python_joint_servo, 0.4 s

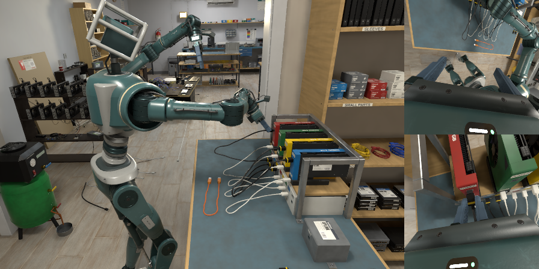R joints 86 41 -90 86 49 -81 84, 629 -297 1034, 51 -36 -79, -58 -82 0, 17. L joints 115 19 -75 69 -55 99 -153, 453 10 1330, -9 -43 -90, -59 -71 40, 110. Torso joints 458. Base. Camera -287 -1109 1514, 51 77 -39, 83 -56 -3
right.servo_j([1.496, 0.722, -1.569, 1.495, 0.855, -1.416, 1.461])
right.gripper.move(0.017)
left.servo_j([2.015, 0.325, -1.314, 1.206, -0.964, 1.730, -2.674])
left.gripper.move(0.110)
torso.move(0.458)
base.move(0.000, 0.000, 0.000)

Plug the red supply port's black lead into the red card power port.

right.servo_j([1.493, 0.710, -1.577, 1.439, 0.859, -1.379, 1.433])
right.gripper.move(0.000)
left.servo_j([2.007, 0.324, -1.317, 1.206, -0.968, 1.725, -2.678])
torso.move(0.461)
